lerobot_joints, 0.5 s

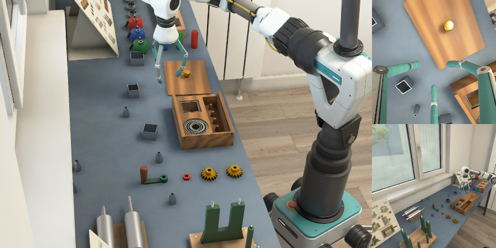R joints -24 88 55 108 -85 108 103, 421 -459 77, 0 1 -100, -7 100 1, 69, tips 0 -41 200, 35 20 200, -36 21 199. Torso joints 191. Base. Camera 1342 974 1287, -44 -62 -64, -83 56 3
{"j1.pos": -23.8, "j2.pos": 88.1, "j3.pos": 55.1, "j4.pos": 107.9, "j5.pos": -85.5, "j6.pos": 108.2, "j7.pos": 103.3, "grip.pos": 39, "thumb_x.pos": 0.0, "thumb_y.pos": -40.7, "thumb_z.pos": 199.8, "index_x.pos": 34.7, "index_y.pos": 20.4, "index_z.pos": 199.7, "middle_x.pos": -35.7, "middle_y.pos": 20.7, "middle_z.pos": 199.3, "t1.pos": 190.8, "forward.pos": 0.0, "left.pos": 0.0, "turn_left.pos": 0.0}

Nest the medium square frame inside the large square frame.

{"j1.pos": -25.6, "j2.pos": 82.7, "j3.pos": 61.8, "j4.pos": 89.7, "j5.pos": -97.1, "j6.pos": 113.3, "j7.pos": 80.3, "grip.pos": 39, "thumb_x.pos": 0.0, "thumb_y.pos": -40.6, "thumb_z.pos": 199.8, "index_x.pos": 34.6, "index_y.pos": 20.5, "index_z.pos": 199.8, "middle_x.pos": -35.9, "middle_y.pos": 20.6, "middle_z.pos": 199.1, "t1.pos": 190.7, "forward.pos": 0.0, "left.pos": 0.0, "turn_left.pos": 0.0}
